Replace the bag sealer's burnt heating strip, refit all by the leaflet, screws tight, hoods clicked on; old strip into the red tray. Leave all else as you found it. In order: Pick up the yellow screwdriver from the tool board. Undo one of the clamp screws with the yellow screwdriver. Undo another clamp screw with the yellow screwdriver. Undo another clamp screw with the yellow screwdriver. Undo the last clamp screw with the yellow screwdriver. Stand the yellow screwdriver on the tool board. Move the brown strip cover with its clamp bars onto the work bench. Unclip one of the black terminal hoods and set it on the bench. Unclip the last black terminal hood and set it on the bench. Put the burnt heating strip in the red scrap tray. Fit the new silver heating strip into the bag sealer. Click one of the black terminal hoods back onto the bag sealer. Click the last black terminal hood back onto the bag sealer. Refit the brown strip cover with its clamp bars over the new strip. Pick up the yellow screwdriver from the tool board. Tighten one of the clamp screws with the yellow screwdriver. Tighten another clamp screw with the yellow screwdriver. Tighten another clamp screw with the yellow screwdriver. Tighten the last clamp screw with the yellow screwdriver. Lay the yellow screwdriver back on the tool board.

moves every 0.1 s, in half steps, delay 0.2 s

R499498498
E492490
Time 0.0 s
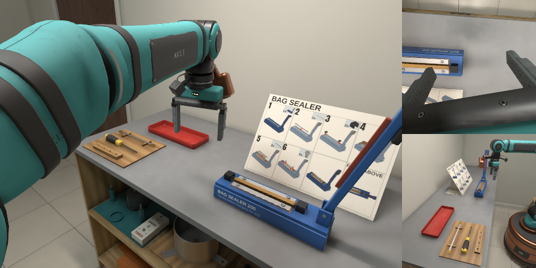C524 R496567397500600500406500535110

E474465
E450433
E431407
E426401
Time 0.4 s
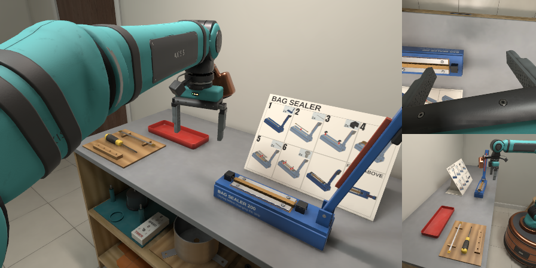C524 R496567397500600500406500535110

E438417
E461448
hold
hold
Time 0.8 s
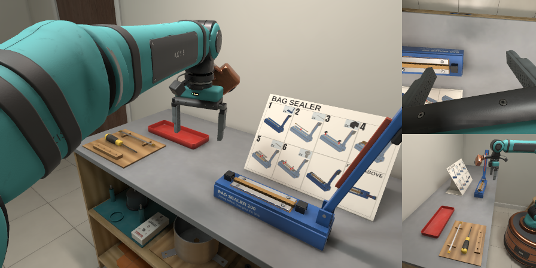C524 R496567397500600500406500535110

hold
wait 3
E503500
E518500
E544500
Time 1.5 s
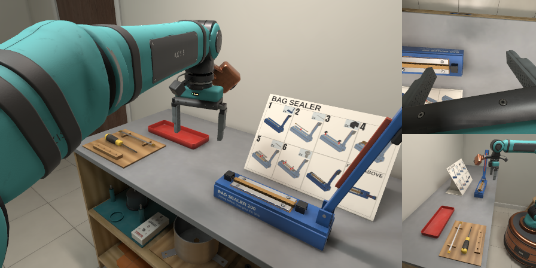C524 R496567397500600500406500535110

E577500
E608500
E634500
E652500
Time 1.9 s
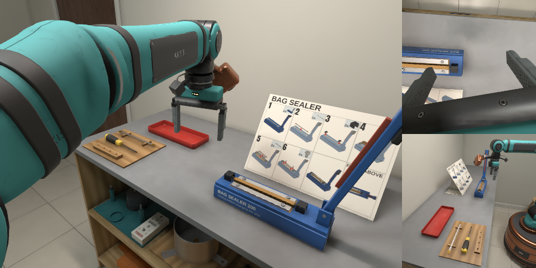C524 R496567397500600500406500535110

E661500
E660500
E650500
E630500
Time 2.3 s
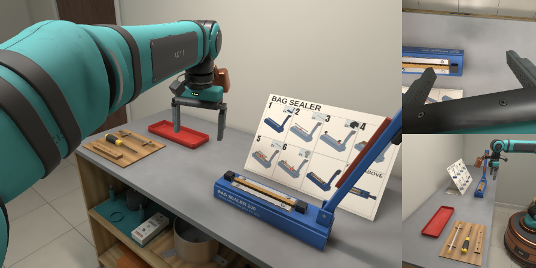C524 R496567397500600500406500535110

E603500
E569500
hold
hold
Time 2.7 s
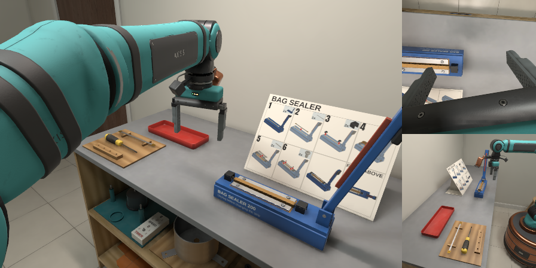C524 R496567397500600500406500535110

hold
hold
hold
hold
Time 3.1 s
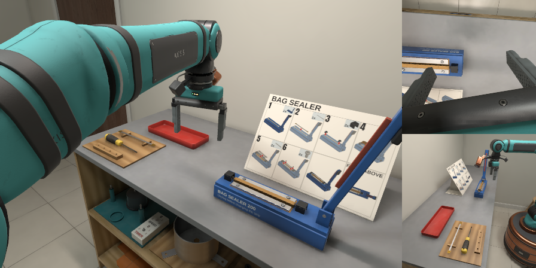C524 R496567397500600500406500535110

hold
B503503500
B511511500
B523522500
B533532500
B538538500
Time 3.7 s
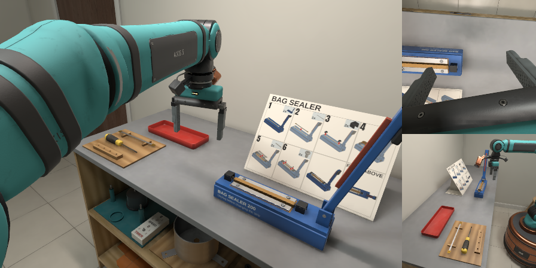C524 R495567400500600500406500535110

B538538499
B534533499
B525523500
B512512500
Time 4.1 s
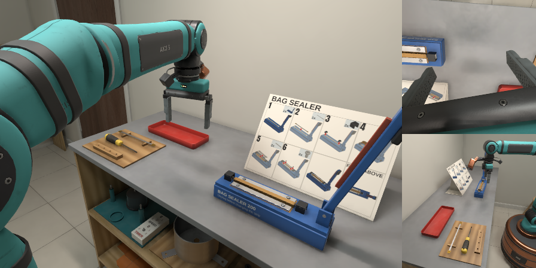C524 R486567420500600500406500535110

hold
hold
hold
hold
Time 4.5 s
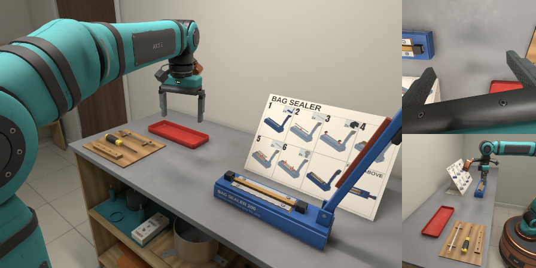C524 R484567426500600500406500535110

hold
hold
hold
E491513
E473539
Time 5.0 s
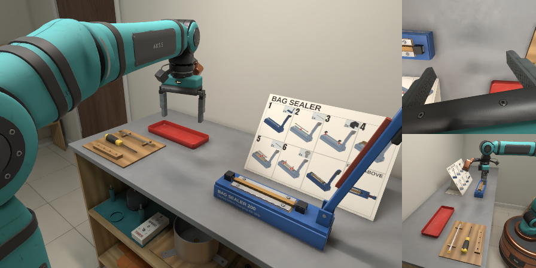C524 R484567426500600500406500535110

E448574
E425607
E409630
E404638
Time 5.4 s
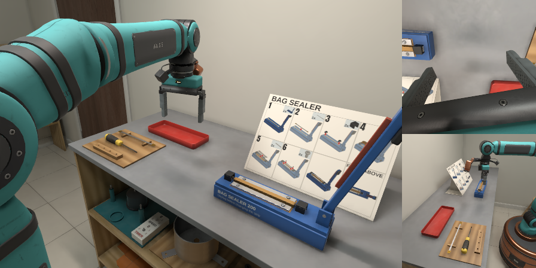C524 R484567426500600500406500535110

E409631
E424609
E448575
hold
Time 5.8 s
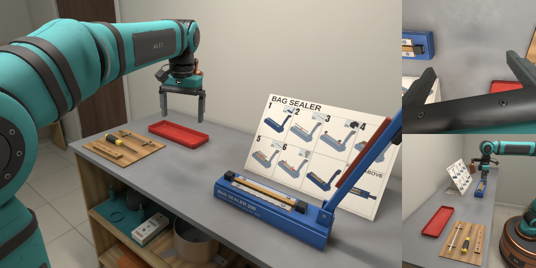C524 R484567426500600500406500535110

hold
hold
hold
hold
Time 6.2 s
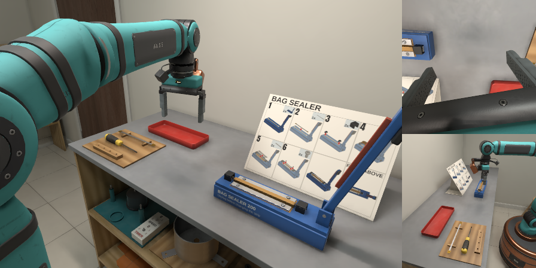C524 R484567426500600500406500535110

hold
R497498499
R491502505499504498500
R480508514499512496500
R460518530495524493500
R440528548494536490500
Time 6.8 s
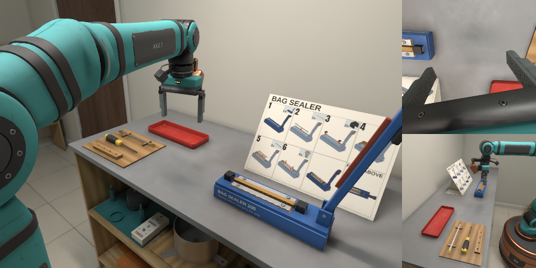C524 R483568427501600499407501537110

R418538567494548485500
R403546578493558481500
R394548584495562480500
R390552587495564479500
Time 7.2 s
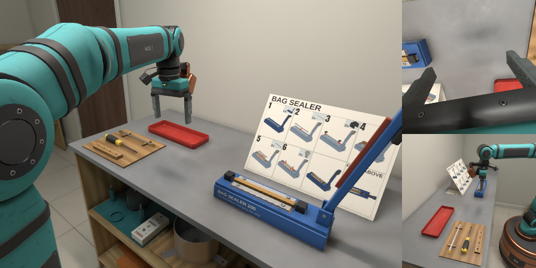C524 R472573436507600495419509558110

R389550589496564477500
R389552587498564476500
R389550588500564474500
R391552587501564472500
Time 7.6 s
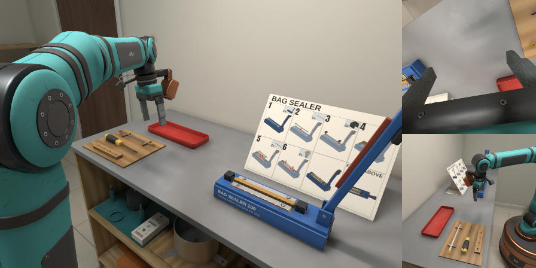C524 R456581449516598488443519580110

R391550588503562472500
R392552588505562472500
R391550587506562471500
R390550587508562469500
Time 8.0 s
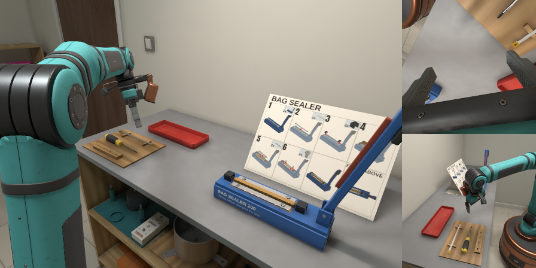C524 R436590465527594481482525595110

R390550587509560467500
R391550587510558466500
R393550586512558466500
R393550585514556467500
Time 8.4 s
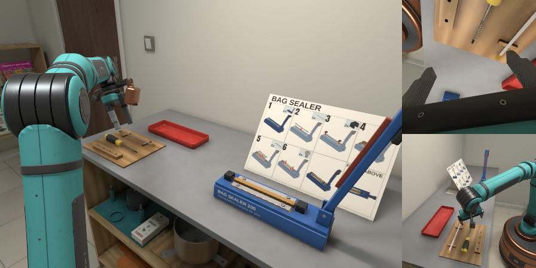C524 R418599480536590474519520596110

R401546580513552467500
R411540569512546470500
R434530552509534478500
R455518535507524484500
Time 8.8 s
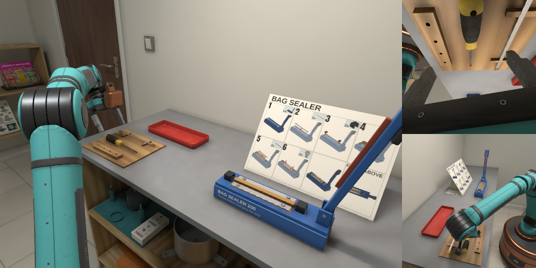C524 R402607494544584468550507587110

R478508517
hold
hold
hold
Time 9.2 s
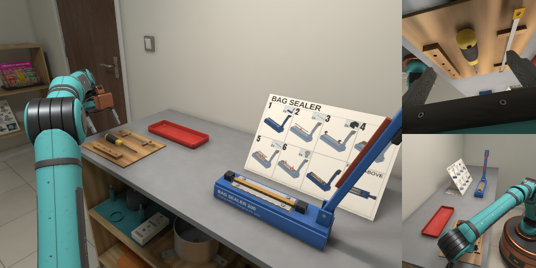C524 R396610498547582466559500581110

hold
hold
hold
R502494496
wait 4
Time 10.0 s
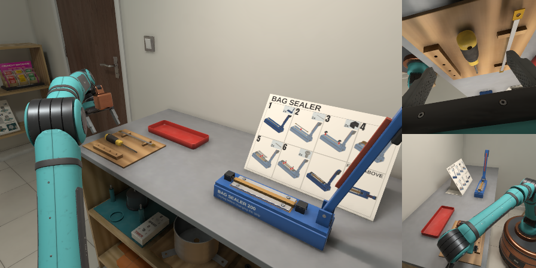C524 R396609498546582466559500581110

R506506495500500500460
R515518489500500500460
R524536482500500500460
R532550476502500499469
R534556475
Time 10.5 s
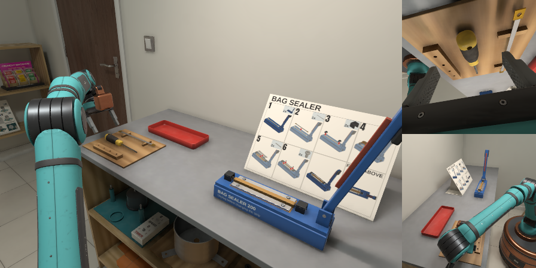C524 R397611498546582466559500581076

R532552476
R524536482
R516522488
R509510491
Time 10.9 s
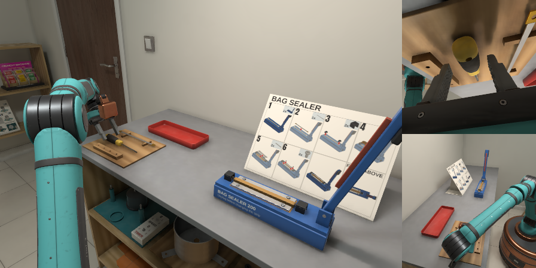C524 R402620494547582466559500581056

hold
hold
hold
R502498499500500500460
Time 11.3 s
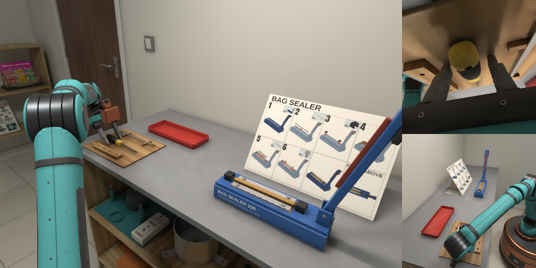C524 R403622493547582466559500581056

R502498499500500500460
R502498499500500500460
R500496497500500500490
R500496497500500500490
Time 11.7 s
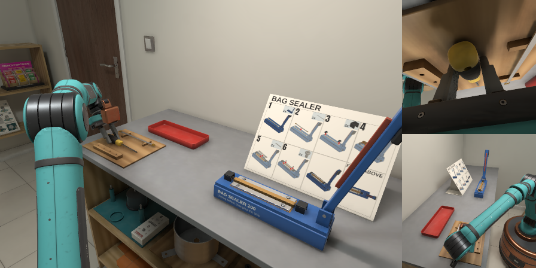C524 R404623493547582466559500581033

R500496497500500500490
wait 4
R502484499
R502470499
R499450498504502502500
R496434498508502504500
R492428496520502510500
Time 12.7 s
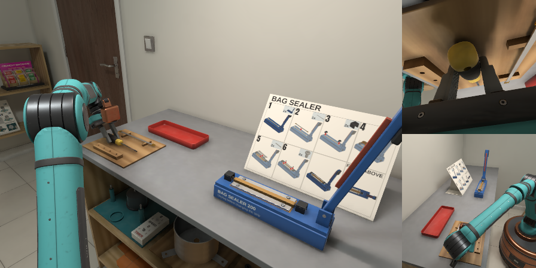C524 R404620493547582466559500581033

R488428494532504516500
R486424491545506524500
R484418485556510531500
R486414478562510538500
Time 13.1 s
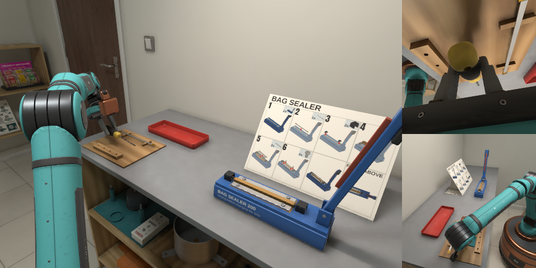C524 R402611493543586473560496580033

R487412472565512543500
R496414464565512545500
R501418459564512547500
R509424452563512550500
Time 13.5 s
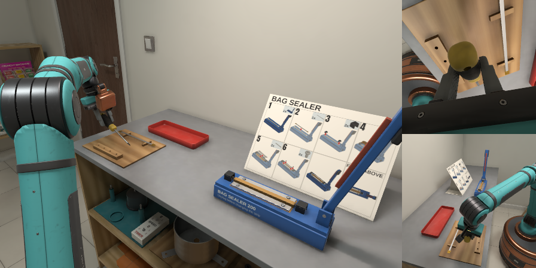C524 R400597490522598504567482572033

R514430444561512552500
R520438441558512556500
R526446436554510557500
R530458433554508558500
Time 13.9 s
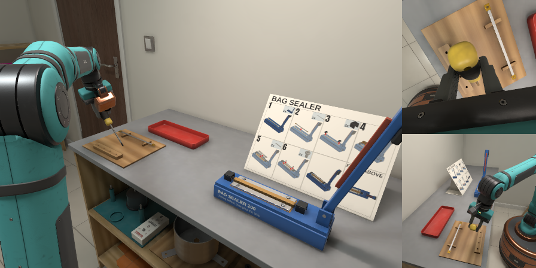C524 R400587484500594533576479561033

R533466431552508558500
R535478435546506554500
R535486444540506549500
R530494457529504538500
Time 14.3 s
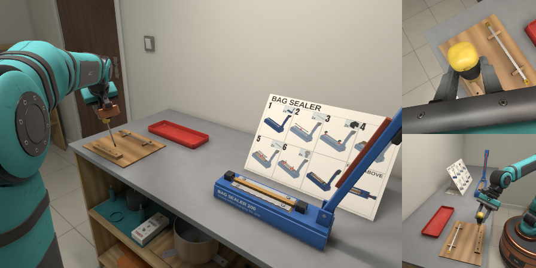C524 R404579473471573562585489552033

R522498471520504525500
R514498483511502513500
hold
hold
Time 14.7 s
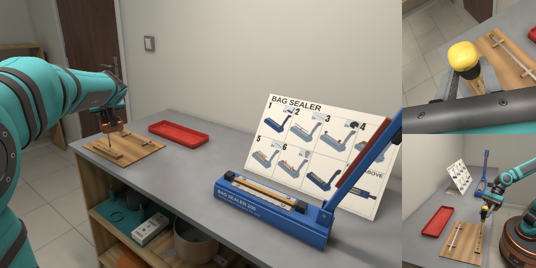C524 R409578466460555573587499549033

hold
hold
R499502497
R498506499
R496514500
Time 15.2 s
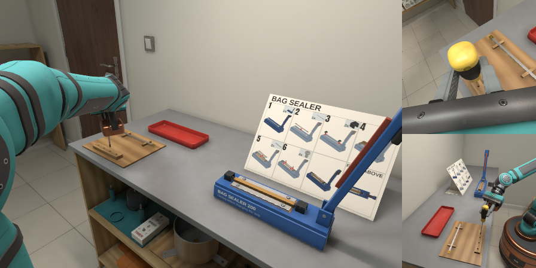C524 R409579466459553574587500549033

R495518502
R495522502
R497522501
R498520499
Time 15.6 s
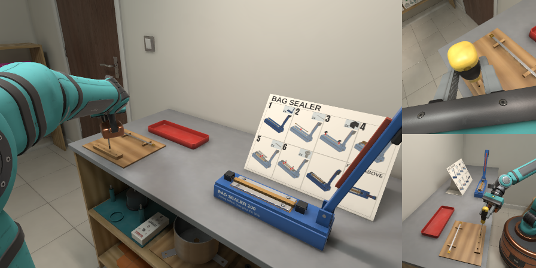C524 R408582466459553574587500549033

R500518500
R501514498
R501512498
hold
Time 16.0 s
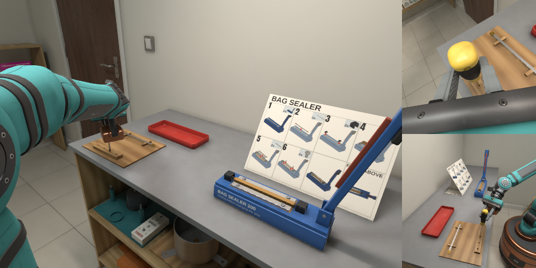C524 R408585466459553574587500549033

hold
hold
hold
R501498498500500500525
hold
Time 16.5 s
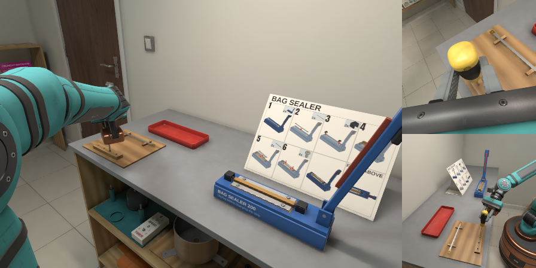C524 R408586466459553574587500549033

hold
R499496497
R499496497498500499500
R500498496494498494500
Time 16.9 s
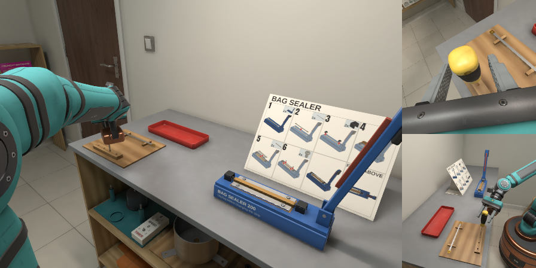C524 R408586467459553574587500549058

R500502496484496487500
R501504494473494478500
R501508494463494468500
R505508491451492460500
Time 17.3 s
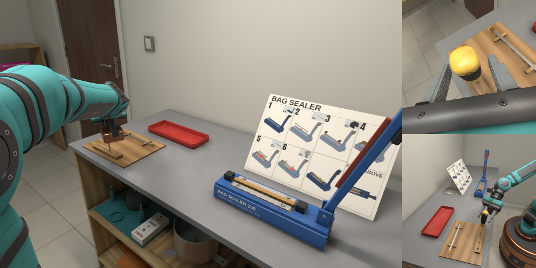C524 R408587466461560569586498550058

R506510490446490454500
R509510489441488451500
R509508489441488455500
R508506491445488460500
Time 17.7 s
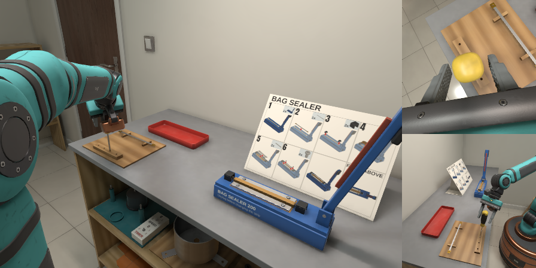C524 R408589465474584547582493557058

R504504491455488467500
R503502492465490476500
R503500492478494485500
R502498494
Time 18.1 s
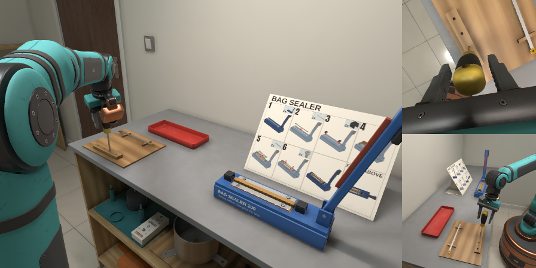C524 R409590464490597522577493563058

hold
hold
hold
R500498500497500500500
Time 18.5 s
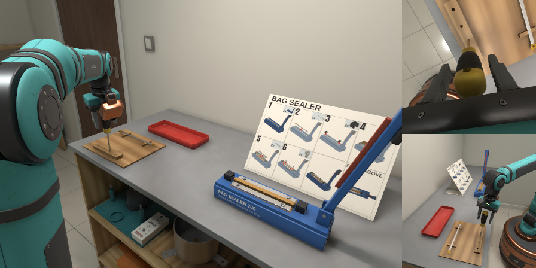C524 R410590463493598517576494565058

R499498502496500499500
R499498504494502500500
R499498504496502499500
R499496502
hold
